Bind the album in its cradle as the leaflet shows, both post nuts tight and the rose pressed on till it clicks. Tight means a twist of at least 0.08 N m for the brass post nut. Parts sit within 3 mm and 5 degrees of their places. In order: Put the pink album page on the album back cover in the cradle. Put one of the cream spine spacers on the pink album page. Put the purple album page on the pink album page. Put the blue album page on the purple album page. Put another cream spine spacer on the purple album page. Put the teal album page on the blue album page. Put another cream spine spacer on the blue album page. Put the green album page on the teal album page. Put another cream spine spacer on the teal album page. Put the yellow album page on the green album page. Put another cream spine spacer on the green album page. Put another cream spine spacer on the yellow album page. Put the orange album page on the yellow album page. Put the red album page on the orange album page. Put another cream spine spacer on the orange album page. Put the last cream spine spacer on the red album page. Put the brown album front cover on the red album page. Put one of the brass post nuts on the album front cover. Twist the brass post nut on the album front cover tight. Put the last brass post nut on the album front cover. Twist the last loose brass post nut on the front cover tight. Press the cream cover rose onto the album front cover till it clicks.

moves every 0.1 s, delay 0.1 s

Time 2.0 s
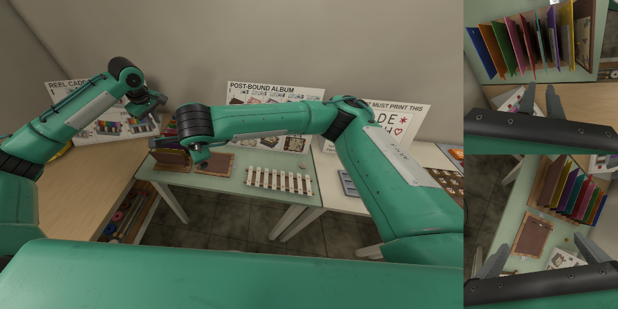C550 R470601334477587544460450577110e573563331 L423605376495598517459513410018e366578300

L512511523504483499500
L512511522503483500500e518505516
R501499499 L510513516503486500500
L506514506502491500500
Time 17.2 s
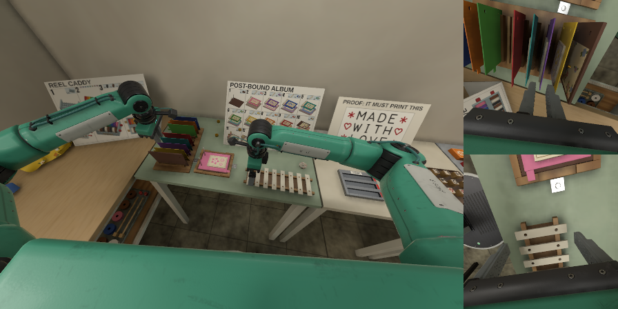C550 R522638339500600501518499598110e613587314 L425615365490597521491520402018e359571295

hold
hold
R497509501 L501507500499500501500
R495518502 L501517502
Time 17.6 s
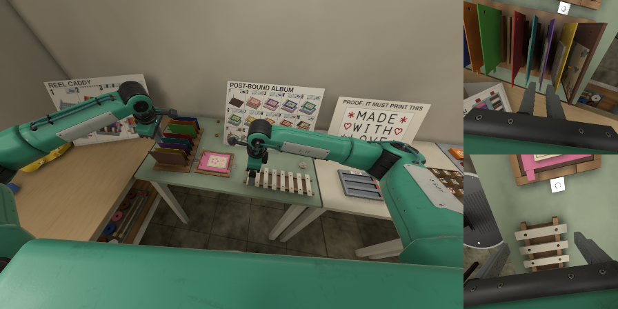C550 R522639339500600501518500598110e613587315 L425616365490597521490520402018e359571295

R496519501 L501523504
R498513500500501500500 L501523504e504507503
R500506499 L501520503e504506503
L501515502e504506503
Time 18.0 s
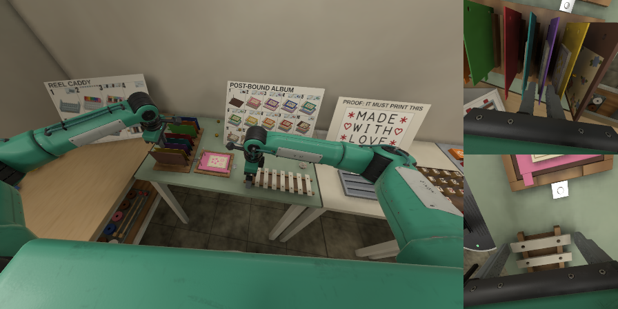C550 R521647340500600500519500598110e610591314 L425627367489598519490518402018e361574296

L501507502498499500500e505502506
L501501502495499501500
L502498502
hold
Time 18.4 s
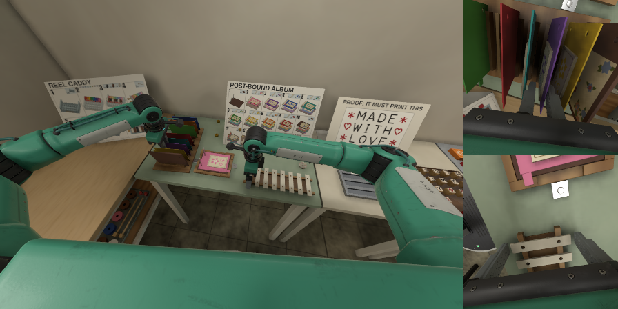C550 R521647340500600500519500598110e610591314 L426630369489598515491514401018e362575298

hold
R500499499500500500484 L500498498500500500482
hold
R501500499
